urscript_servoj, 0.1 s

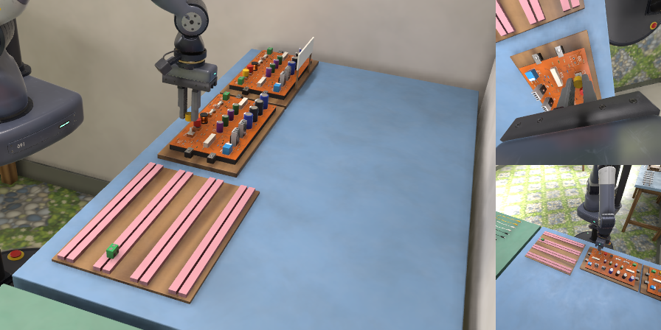R joints -37 39 96 -1 45 -64, 395 255 81, 0 -1 -100, -98 -20 0, 17. Torso joints 514. Base. Camera 1107 -740 696, -41 75 -52, 85 52 6
servoj([-0.6531, 0.6829, 1.6803, -0.0106, 0.7839, -1.1129])
rq_move(216)
set_torso([0.514])
set_base([0.000, 0.000, 0.0000])

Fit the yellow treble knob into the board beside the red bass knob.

servoj([-0.6667, 0.7134, 1.6698, -0.0045, 0.7605, -1.1030])
rq_move(255)
set_base([0.000, 0.000, 0.0001])
